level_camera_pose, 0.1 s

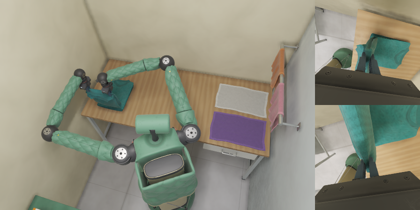R -549 1560 1130, 0 100 0, 29 0 96, 11. L -743 1562 1186, 0 100 0, 28 0 96, 11. Base. Camera 2698, -8 84 54, 100 10 0
R363890532500600500529500596011 L314890546500600500528500596011 B500500500

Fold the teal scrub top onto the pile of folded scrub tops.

R362890533500600500526500597006 L313890546500600500525500597007
